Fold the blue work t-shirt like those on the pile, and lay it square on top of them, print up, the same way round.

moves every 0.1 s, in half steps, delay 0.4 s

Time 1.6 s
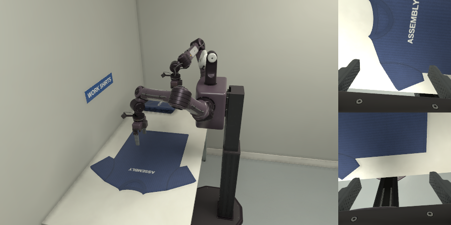C528 R506672629500600500522500598110e551599693 L452697538500600500522500597110e510612492

R504460502e498460499 L504460502e497460503
R504460502e496460498 L504460502e497460503
R504462502e496460498 L504460502e497460503
R504466502e496462500 L502464501e495460502
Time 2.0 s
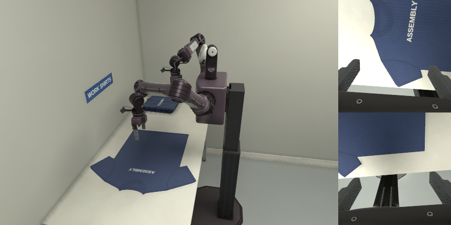C528 R506663629500600500522500598110e551590693 L452688538500600500522500597110e510604492

R504474502e492466503 L502472501e493464501
R502484501e493480501 L504484502e495478502
L504494502
hold
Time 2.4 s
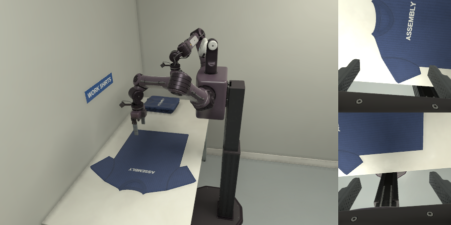C528 R506654629500600500522500598110e551581693 L452679538500600500522500597110e510595492

hold
hold
hold
R502504521501506503500e514498504
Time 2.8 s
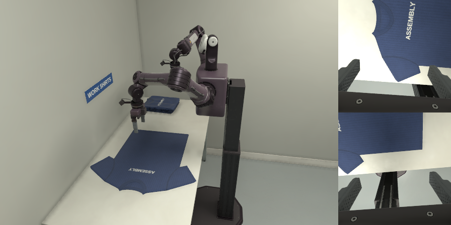C528 R506652629501600500522500598110e550576694 L452677538501600500522500597110e509590492

R497510542503512503500e528498510
R495512555503516503500e528504517
R495514561503518503500
R494518567503520503500
R492520571505524504500e533506515
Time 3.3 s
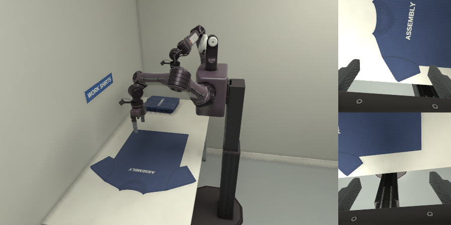C528 R505652632499600501525499597110e551576694 L452677538500600500522500597110e510590492

R493520576505524504500e547492499
R493518580506524505500e553486489
R491520584506526505500e548482480
R490522587506528505500e539482476
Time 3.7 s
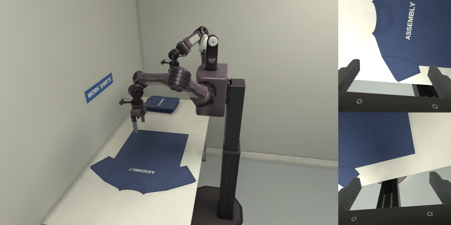C528 R503656646498600503539498592110e557579699 L452677538500600500522500597110e510590492

R488522591506528507500e528484477
R487524593506528507500e517486481
R487524593506530505500e505488485
R489524594506530505500e494496493
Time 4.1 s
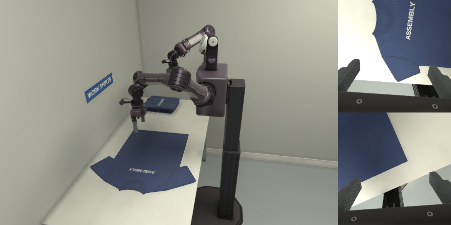C528 R501661664496600507556496582110e568577698 L452677538500600500522500597110e510590492

R489522594508530506500e489502504 L503498499
R489524594508530508500e484506511
R491524590506528507500e479512517
R489522589506528505500e476518524
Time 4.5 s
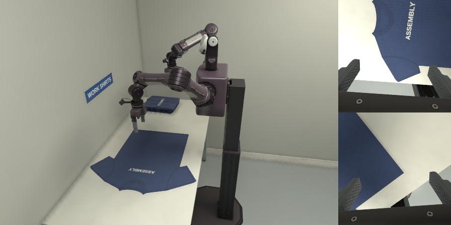C528 R498667684494599512574496568110e573574694 L452677538500600500522500597110e509590492

R490522585506526505500e475522526
R490522581506526505500e475526531
R492520577506524505500e476526529
R492518573505522504500e475522522
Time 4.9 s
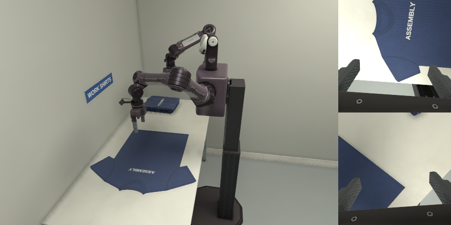C528 R495672704493598518587497550110e572576697 L452677538500600500522500597110e510590492

R495516566505522504500
R494514558505520504500
R494512552505516502500
R497510542504514502500
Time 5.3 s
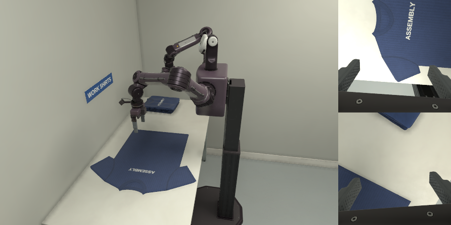C528 R492677722494597523595498532110e568581703 L452677538500600500522500597110e510590492

R498506523503508503500
R501500507
hold
R503498497500500500500
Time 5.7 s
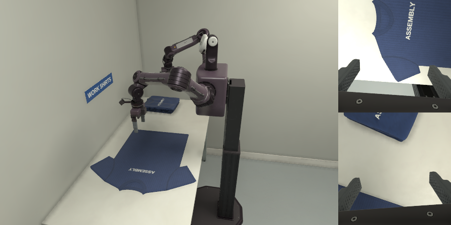C528 R491681735496596526598499518110e563584706 L452677538500600500522500597110e510590492

hold
hold
hold
R500502500499502502500
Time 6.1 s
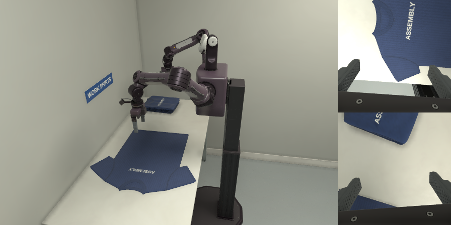C528 R490681737495596527599501516110e563585706 L452677538500600500522500597110e510590492

R498508499498502504500
R496514498499504508500
R494520499497506512500e506524520
R489524500494506513500e507530523
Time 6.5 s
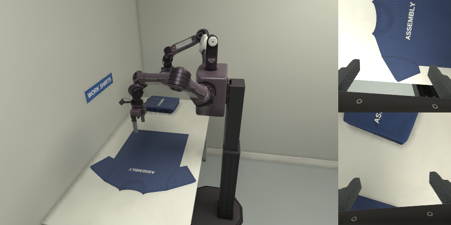C528 R490682737495596527599501516110e562585706 L452677538500600500522500597110e510590492

R487530499493508515500e506532525
R486534498495510517500e508536526
R482536496494512519500e511542529
R481538494491514520500e513548530
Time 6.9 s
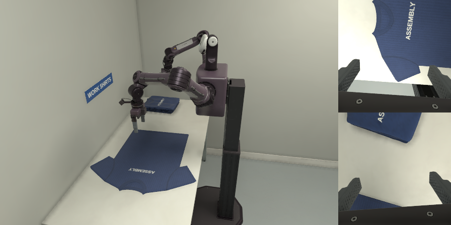C528 R488685737490596525599507512110e564588709 L452677538500600500522500597110e510590492

R477540492489516524500e516552529
R475544491489520526500e518560528
R474544489488524527500e521566527
R473544486487526529500e524572526
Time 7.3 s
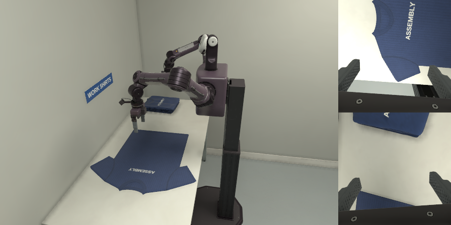C528 R484693737479596521598520503110e567596715 L452676538500600500522500597110e510590492

R473542486484530530500e525576522
R475542487482534531500e528582517
R476542485482538531500e526588511
R479540484480540530500e526590505
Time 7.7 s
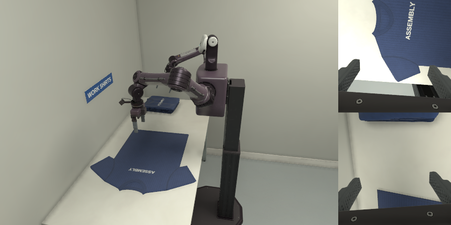C528 R478704735464592517591539484110e572609721 L452677538500600500522500597110e510590492

R483538484478544530500e528592497
R487536485478546530500e530596491
R492536483476550529500e530602483
R502540486473554527500e529602474
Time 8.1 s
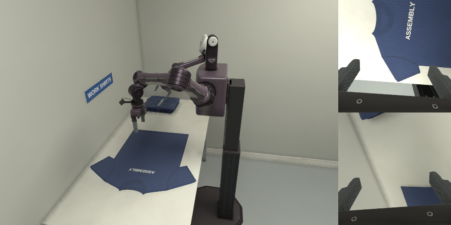C528 R471714732448584517572553455110e578628725 L452677538500600500522500597110e510590492

R503536484471556526500e526600466
R508540482470558524500e523600458
R513540482471558522500e520598450
R521542478470560519500e516592444
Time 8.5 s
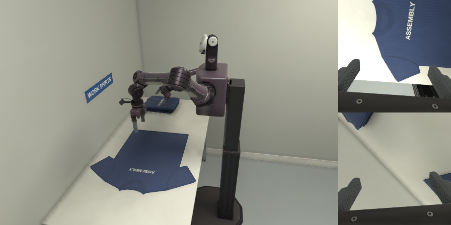C528 R468722729438575524536554424110e584648723 L452676538500600500522500597110e510590492

R527544475467562516500e512586438
R533546471466560511500e510580432
R536546463467560510500e508574429
R540548459466560507500e505566425
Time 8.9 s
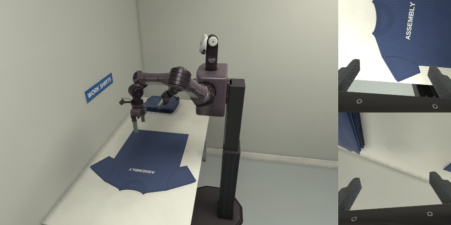C528 R470732726439571535489536407110e590670714 L452677538500600500522500597110e510590492

R543546453465560504500e502560422
R543544447466558502500e500552421
R544542441468554499500e497546422
R544540436469552497500
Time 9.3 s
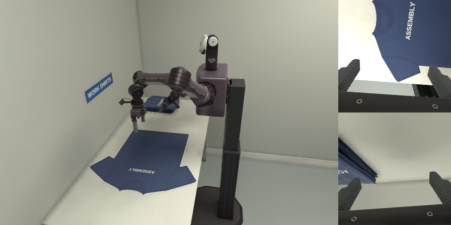C528 R477742719451577542445509417110e593687700 L452677538500600500522500597110e510590492

R543536434469550495500
R539530432470546493500
R535526430470542493500
R533522431471540491500
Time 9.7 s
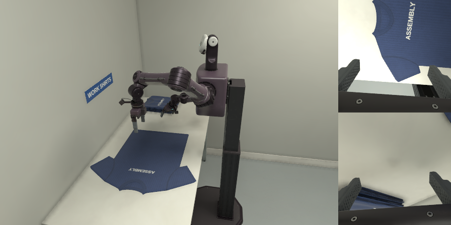C528 R487752707468587538415491449110e595699682 L452677538500600500522500597110e510590492

R531516435474536490500
R528512438477532492500
R523508443479528493500
R521506448480524491500
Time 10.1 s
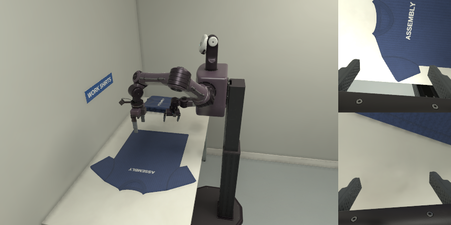C528 R495759691484595525402488484110e594705666 L452677538500600500522500597110e510590492

R518504455484520493500
R514502464487516494500
R512500473489512495500
R509500480493508497500
